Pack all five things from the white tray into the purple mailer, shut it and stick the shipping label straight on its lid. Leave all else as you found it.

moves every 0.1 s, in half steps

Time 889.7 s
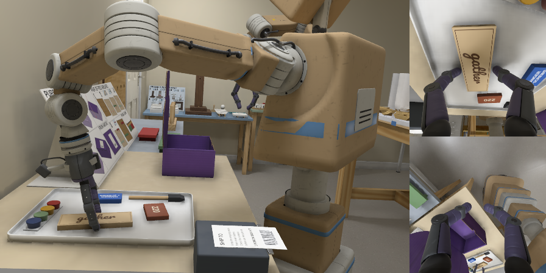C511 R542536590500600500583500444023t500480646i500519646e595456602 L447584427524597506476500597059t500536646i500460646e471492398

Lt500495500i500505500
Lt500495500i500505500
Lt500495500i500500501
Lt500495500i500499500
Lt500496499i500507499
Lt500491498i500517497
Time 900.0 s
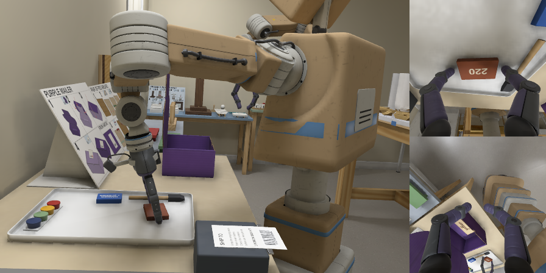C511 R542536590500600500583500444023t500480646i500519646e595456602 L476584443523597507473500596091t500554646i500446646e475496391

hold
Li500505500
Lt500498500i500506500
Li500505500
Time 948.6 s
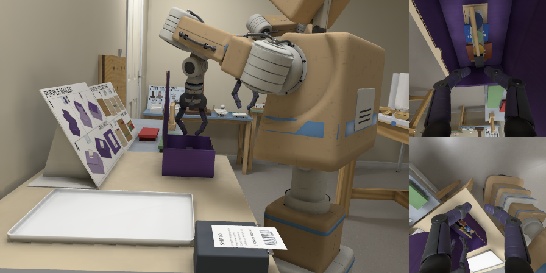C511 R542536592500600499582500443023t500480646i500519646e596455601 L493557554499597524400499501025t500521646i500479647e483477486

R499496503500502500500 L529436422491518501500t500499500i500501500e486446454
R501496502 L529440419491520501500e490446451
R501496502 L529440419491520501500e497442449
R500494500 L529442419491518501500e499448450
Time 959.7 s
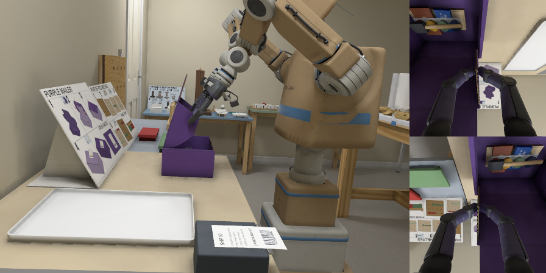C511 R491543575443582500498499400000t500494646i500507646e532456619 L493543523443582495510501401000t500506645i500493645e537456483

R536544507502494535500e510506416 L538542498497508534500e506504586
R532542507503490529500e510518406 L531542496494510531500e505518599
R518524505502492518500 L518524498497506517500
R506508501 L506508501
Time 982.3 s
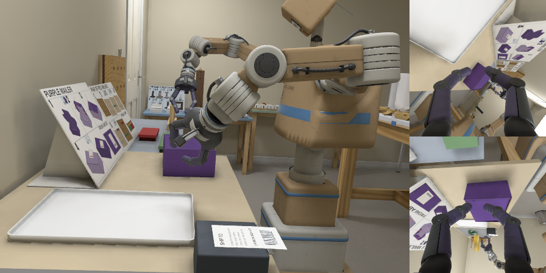C511 R482545597492587451600504492021t500481646i500518646e534476663 L489550446458561567433429522025t500521646i500479646e576494412

L502496503
hold
L502496503
B500502505
B500509517
B500519533
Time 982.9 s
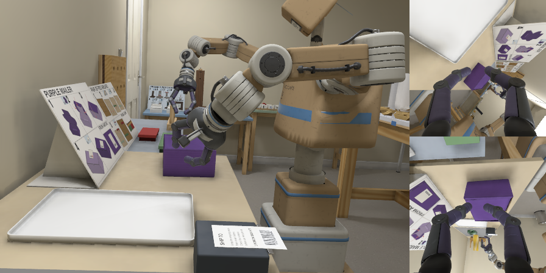C511 R480546594494586450600504495021t500481646i500518646e532476660 L492550443456561566433429521025t500521646i500479646e580494410

R504496495 B499528547
B499534558
L505498497500500500500 B499537564
B498538565
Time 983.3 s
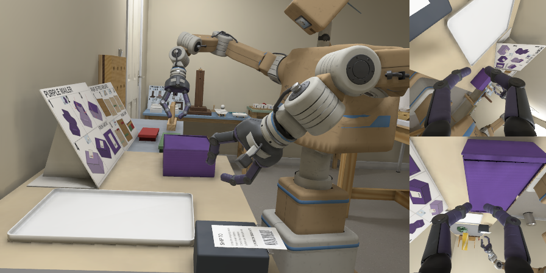C511 R477545563501587450599504509021t500481646i500518646e516476633 L510550415447561559430429511025t500521646i500479646e606494395

B498534558
B499529548
B500521536
B500510518
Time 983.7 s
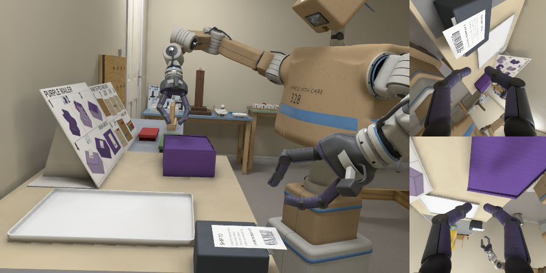C511 R479545527509587451596504526021t500481646i500518646e507476608 L537550387438561549430429499025t500521646i500479646e630494385

hold
hold
hold
hold
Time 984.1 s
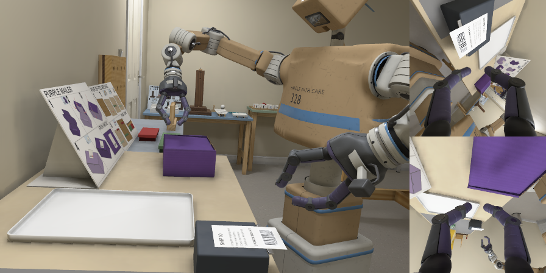C511 R479546526510586451596504527021t500481646i500518646e506476606 L538550387437561548429429498025t500521646i500479646e632494384

hold
hold
hold
L498530501
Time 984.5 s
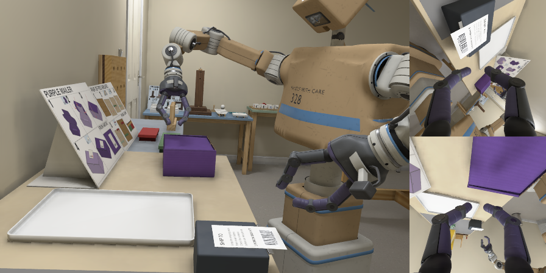C511 R479545526510587451596504527021t500481646i500518646e506476606 L538550386437561548429429498025t500521646i500479646e631494384

L496566498500498500500
L492578496
L488568493498498501500
L479542498
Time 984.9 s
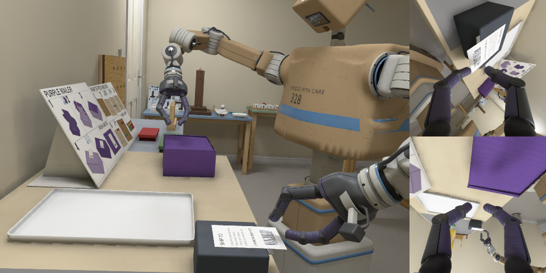C511 R479545526510587451596504527021t500481646i500518646e506476606 L537564385438561548429429498025t500521646i500479646e626499384

L471516500t500496500i500504500
L479500502
L497492502t500496500
L504490502t500496500i500504500
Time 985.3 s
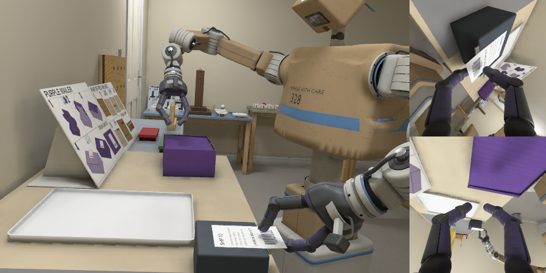C511 R479545526510587451596504527021t500481646i500518646e506476606 L532568385437561548429429498018t500517646i500483646e622500384

L507490503t500496500i500504500
L507492503t500496500i500504500
L505494504t500496500i500504500
L505494504t500496500i500504500
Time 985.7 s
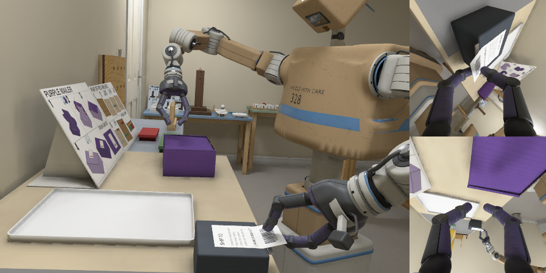C511 R479545526510587451596504527021t500481646i500518646e506476606 L533567385437561548429429498009t500513646i500487646e623499384

L507496503t500496500i500504500
Lt500496500i500504500
L504498502t500496500i500504500
Lt500496500i500504500
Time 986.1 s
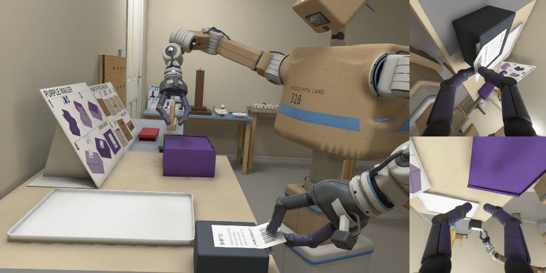C511 R479545526510587451596504527021t500481646i500518646e506476606 L534567385437561548430429498001t500508646i500491646e624499384

Lt500499500i500505500
Lt500498499i500503499
Lt500493497i500510495
Lt500488494i500516491
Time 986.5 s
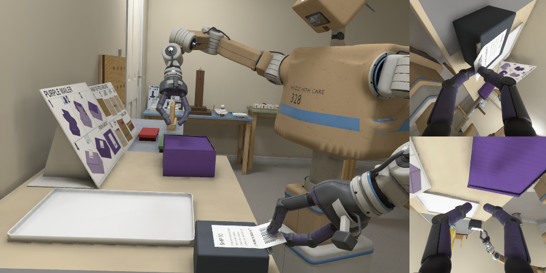C511 R479545526510587451596504527021t500481646i500518646e506476606 L534567385437561548430429498000t500507646i500493647e624499384

Lt500487493i500517490
Lt500487494i500518491
L504498502
hold
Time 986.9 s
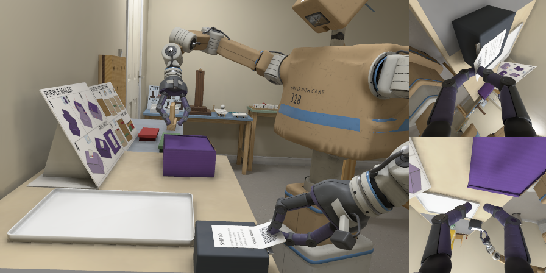C511 R479545526510587451596504527021t500481646i500518646e506476606 L534567385437561548430429498000t500506645i500494646e624499384

Li500517491
hold
hold
R501498504 L491476501
R499498506 L478452500
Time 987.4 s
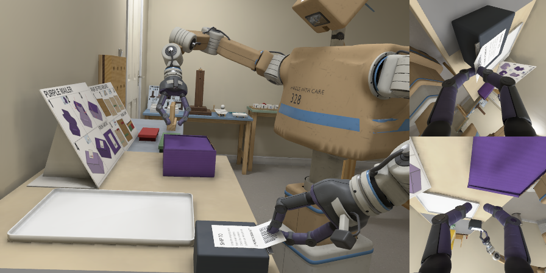C511 R479545526510587451596504527021t500481646i500518646e506476606 L533565385437561548430429498000t500506645i500494646e624499384

L474440501
L474432501
L473420504
L476410514500498500500
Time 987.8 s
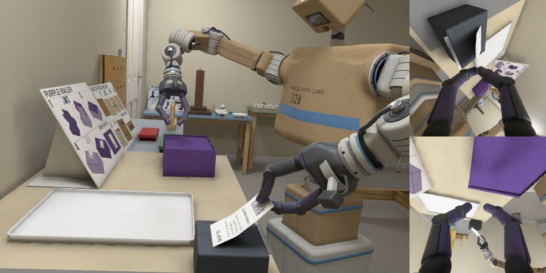C511 R479546526510587451596504527021t500481646i500518646e506476606 L528553384437561548430429498000t500506646i500494646e621493384

L474428547501496497500
L471450581501496497500
L471470600501496497500e495488503
L473484606502496496500e489486502
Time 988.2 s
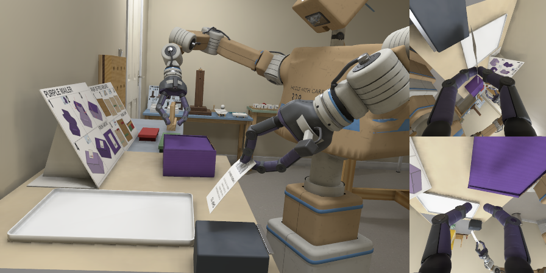C511 R479545526510587451596504527021t500481646i500518646e506476606 L521540399437563545428431495000t500506646i500494646e621489385

L473488606502494496500
L473488606501494497500
L473488609501494497500
L473490609501494497500
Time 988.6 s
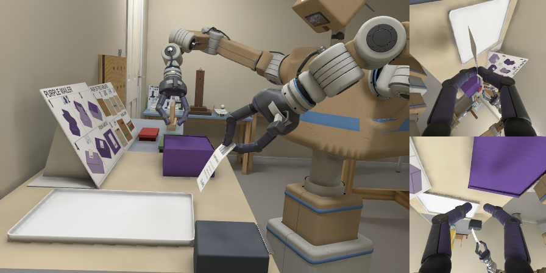C511 R479546526510587451596504527021t500481646i500518646e506476606 L515538419436564543427433492000t500506646i500494646e615487386

L473490609502494496500
L473488606502494496500e431474523
L473488609499494496500e422468532
L475490605499494496500e420472538
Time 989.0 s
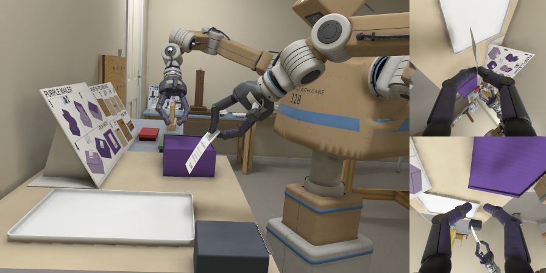C511 R479546526510587451596504527021t500481646i500518646e506476606 L508536446437566540424436487000t500506646i500494646e600481391

L475490605501494497500e418474547
L474488607501494497500e416472558
L473488606501494497500e419474565
L472488604502494496500e423474575
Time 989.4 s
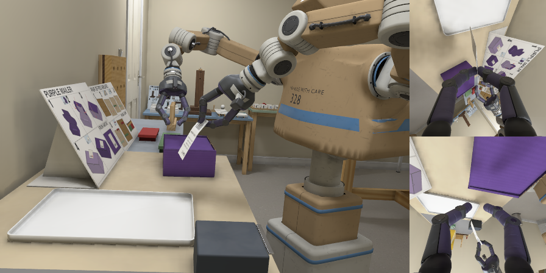C511 R479546527510587451596504527021t500481646i500518646e506476606 L501535470437568537423438484000t500506646i500494646e582475404

L474490603502494496500
L474488607501494497500
L475490605501494497500
L477490598501494497500
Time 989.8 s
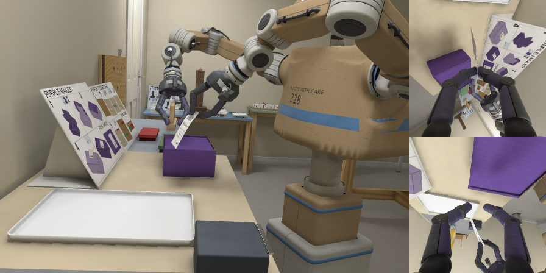C511 R479546527510587451596504527021t500481646i500518646e506476606 L495533493438570535422441480000t500506646i500494646e568470423

L488492557
L499494516t500488493i500516492
hold
hold
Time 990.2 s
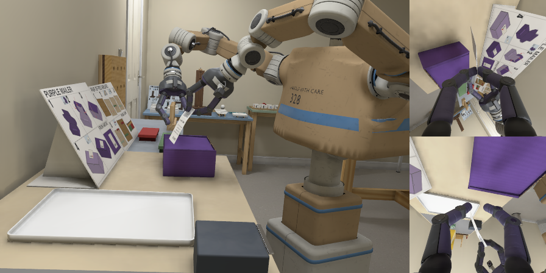C511 R479546527510587451596504527021t500481646i500518646e506476606 L493532500438570534422441479000t500506645i500494646e564470431

hold
L503498501
R504496499
R505496497 L502498496
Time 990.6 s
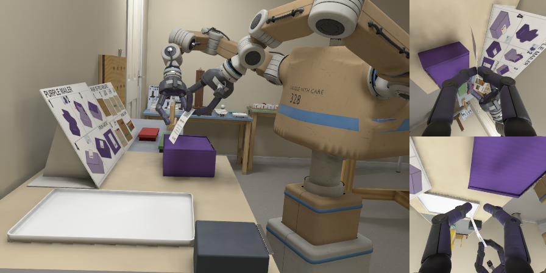C511 R479546527510586451596504527021t500481646i500518646e506476606 L493532501438570534422441479000t500506645i500494646e564470431

hold
hold
hold
hold
B498493493
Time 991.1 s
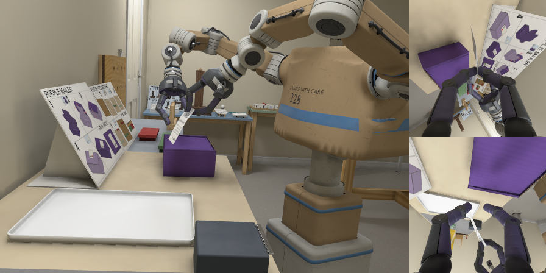C511 R479545526510586451596504527021t500481646i500518646e506476606 L493532500438570534422441479000t500506645i500494646e564470430

B494480481
B489467470
B487459462
B486456459
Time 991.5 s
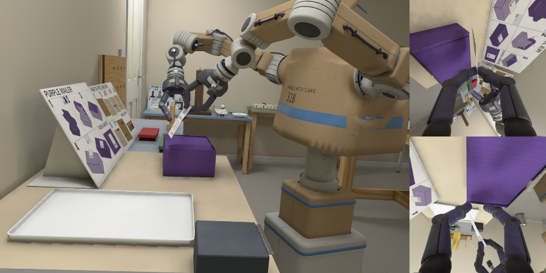C511 R479545550506587450598504519021t500481646i500518646e513476628 L490532523441570539420441485000t500506645i500494646e556470448

B487459462
B489467469
B493479481
hold
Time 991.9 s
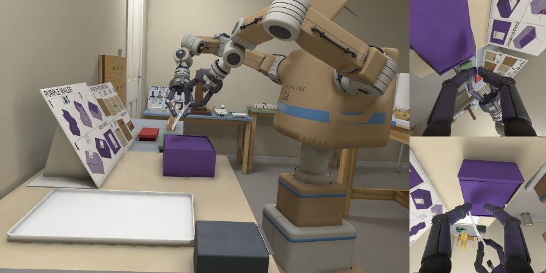C511 R481545577501586449599504510021t500481646i500518646e521476650 L490532549444571544420441493000t500506645i500494646e548470466

hold
hold
hold
hold
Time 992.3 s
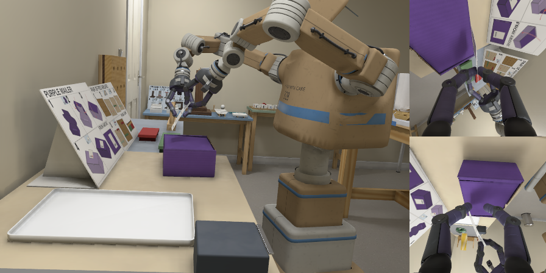C511 R481545577501587450599504510021t500481646i500518646e521476651 L490533548445570545419441492000t500506645i500494646e548470467

hold
hold
R507506485 L507528495501500504500
R514516474 L512560497502498506500
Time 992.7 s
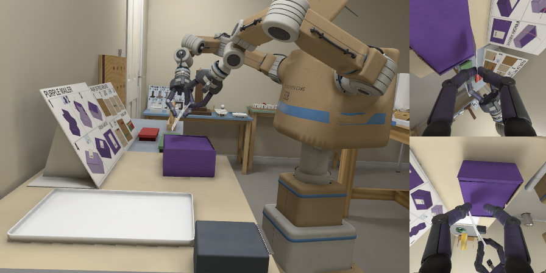C511 R481546576501586450599504510021t500481646i500518646e521476650 L490535548444570544420440493000t500506645i500494646e547471467

R513520469 L521562498500498507500
R514518471 L530552498500500510500
R514516471 L536544502501500509500
R512518468 L536544502500500507500i500516492
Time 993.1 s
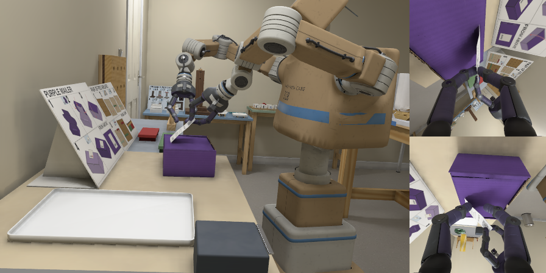C511 R483551569501587450599504510021t500481646i500518646e519479647 L495548548439566544424436492000t500506645i500494646e545479467

R512518468500498500500 L531544503499500506500
R510516469 L524542500499500506500e491526508
R509516467 L517540500
R508516470 L513536501499500503500
